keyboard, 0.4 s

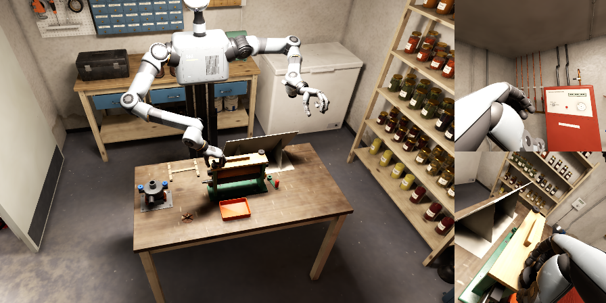R -54 1039 1072, -1 100 -2, 99 1 15, 40, tips 17 18 123, 26 75 125, 6 75 124, -13 40 67. L 396 738 1101, 5 58 -81, -72 58 37, 45, tips 17 -16 123, 26 -77 125, 6 -77 125, -13 -40 67. Base. Camera 1288, 1 66 75, 100 -1 0

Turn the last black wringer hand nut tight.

R> a1 r1 q46
